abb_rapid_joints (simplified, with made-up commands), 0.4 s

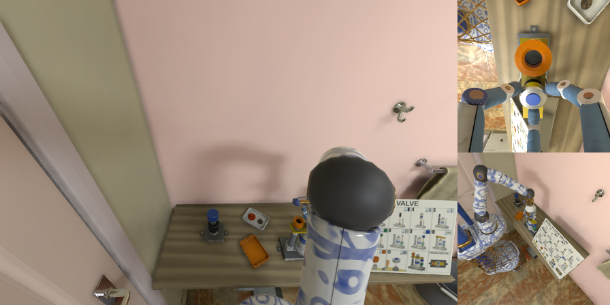R joints -5 17 -36 112 12 55 -8, 418 -178 194, -1 0 -100, 87 -49 0, 39, tips 0 -28 146, 23 14 145, -24 14 146. Torso joints 531. Base. Camera 29 150 775, 83 -1 -55, -2 -100 0
MoveAbsJ [-4.8,17.2,-36.3,112.1,12.0,54.8,-8.0], v10, fine, tool0;
g_MoveTo 39.1;
Set_thumb [0.0,-27.5,145.6];
Set_index [23.0,14.0,145.2];
Set_middle [-24.3,14.3,145.9];
Set_torso [531.0];
Set_base [0.0,0.0,0.0];

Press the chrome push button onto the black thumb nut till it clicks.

MoveAbsJ [-5.0,16.7,-36.4,112.0,11.6,55.4,-7.7], v10, fine, tool0;
g_MoveTo 56.1;
Set_thumb [0.0,-37.4,146.5];
Set_index [32.5,19.0,146.3];
Set_middle [-32.6,18.5,146.7];
Set_base [0.0,0.2,0.0];
